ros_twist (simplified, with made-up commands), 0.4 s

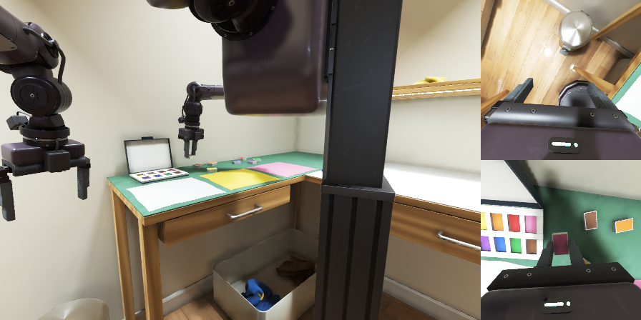R 559 -316 881, 16 -4 -99, -20 -98 0, 29. L 434 279 872, 18 0 -98, 0 -100 0, 110. Base. Camera -92 490 1031, 43 -89 -17, -90 -44 0

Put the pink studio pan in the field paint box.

right_twist: {linear: {x: 0.103, y: 0.118, z: -0.034}, angular: {x: 0.00, y: -0.01, z: -0.34}}
right_gripper: {position: 0.023}
left_twist: {linear: {x: 0.000, y: 0.001, z: 0.000}, angular: {x: 0.00, y: 0.00, z: 0.00}}
left_gripper: {position: 0.110}
cmd_vel: {linear: {x: 0.000, y: 0.000}, angular: {z: 0.000}}
